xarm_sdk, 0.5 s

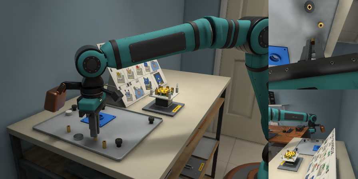R 510 681 42, 0 0 -100, -51 86 0, 11. Base. Camera -6 1088 399, 62 -72 -32, -76 -65 0
arm.set_servo_cartesian([510.3, 680.5, 41.8, -179.8, 0.0, -149.6])
arm.set_gripper_position(84)
base.move(0.0, 0.0, 0.0)

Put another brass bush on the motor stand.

arm.set_servo_cartesian([507.1, 579.5, 110.0, -179.8, 0.1, -149.6])
arm.set_gripper_position(0)
